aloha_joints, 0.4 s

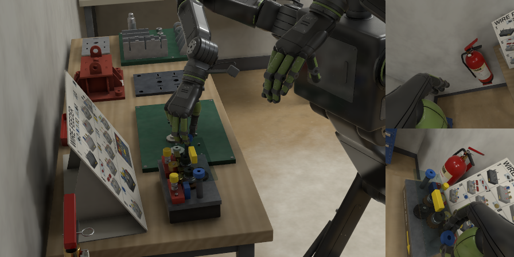R joints 118 61 -126 133 -121 49 -122, 408 -183 992, 0 -1 -100, 90 44 0, 22, tips 14 28 125, 24 64 125, 7 65 126, -10 43 56, -22 42 51. L joints 128 54 -80 113 95 -100 60, 403 210 1279, 0 0 -100, -100 0 0, 96, tips 15 12 123, 21 -106 124, 4 -106 125, -13 -107 122, -28 -104 102. Torso joints 447. Base. Camera 1109 1028 1766, -45 -76 -47, -85 53 -4
[2.236, 0.939, -1.390, 1.968, 1.658, -1.748, 1.040, 1.00, 0.015, 0.012, 0.123, 0.021, -0.106, 0.124, 0.004, -0.106, 0.125, -0.013, -0.107, 0.122, -0.028, -0.104, 0.102, 2.061, 1.072, -2.205, 2.326, -2.106, 0.854, -2.134, 0.23, 0.014, 0.028, 0.125, 0.024, 0.064, 0.125, 0.007, 0.065, 0.126, -0.010, 0.043, 0.056, -0.022, 0.042, 0.051, 0.447, 0.000, 0.000, 0.000]

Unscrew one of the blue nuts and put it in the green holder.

[2.235, 0.939, -1.390, 1.968, 1.658, -1.747, 1.039, 1.00, 0.015, 0.012, 0.123, 0.021, -0.106, 0.124, 0.004, -0.106, 0.125, -0.013, -0.107, 0.122, -0.028, -0.104, 0.102, 1.836, 0.808, -1.937, 2.346, -2.169, 1.567, -1.173, 0.33, 0.015, 0.024, 0.124, 0.024, 0.070, 0.125, 0.007, 0.070, 0.125, -0.010, 0.042, 0.060, -0.022, 0.041, 0.055, 0.448, 0.000, 0.000, 0.000]
